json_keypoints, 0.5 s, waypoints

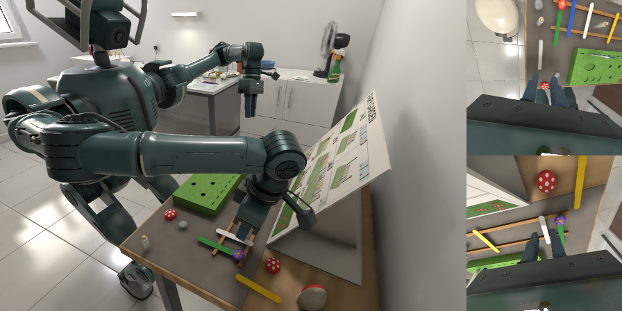R 561 -162 52, -26 0 -96, 1 -100 0, 23. L 398 261 131, 11 -25 -96, -13 -96 24, 24. Base. Camera 671 -448 432, -37 76 -54, 90 44 0
{"right": {"points": [592.9, -161.5, 167.7, 560.9, -140.1, 52.1, 561.4, -183.0, 51.9]}, "left": {"points": [385.3, 290.7, 246.2, 395.2, 239.4, 135.9, 401.0, 281.8, 125.5]}, "base": [0.0, 0.0, 0.000]}

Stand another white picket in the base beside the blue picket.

{"right": {"points": [591.5, -160.8, 132.9, 559.8, -139.5, 17.1, 560.3, -182.4, 17.0]}, "left": {"points": [385.5, 290.8, 246.0, 395.4, 239.5, 135.8, 401.1, 281.9, 125.4]}}
